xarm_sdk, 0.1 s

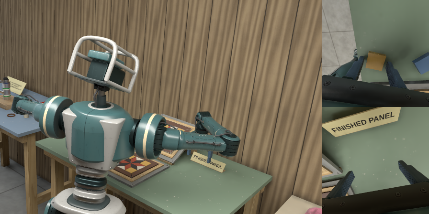R 458 -337 97, 0 0 -100, -35 -94 0, 110. L 328 243 24, -1 0 -100, 81 -59 0, 54. Base. Camera -1246 -629 923, 91 27 -32, 31 -95 8
right.set_servo_cartesian([458.2, -337.3, 96.9, -179.9, 0.1, -20.4])
right.set_gripper_position(848)
left.set_servo_cartesian([327.8, 242.6, 24.4, -179.8, 0.2, 53.7])
left.set_gripper_position(418)
base.move(0.0, 0.0, 0.0)

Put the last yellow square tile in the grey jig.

right.set_servo_cartesian([458.1, -337.5, 97.0, -179.9, 0.1, -20.4])
left.set_servo_cartesian([327.5, 242.4, 21.6, -179.8, 0.2, 53.9])
left.set_gripper_position(302)
base.move(0.0, -0.1, 0.0)
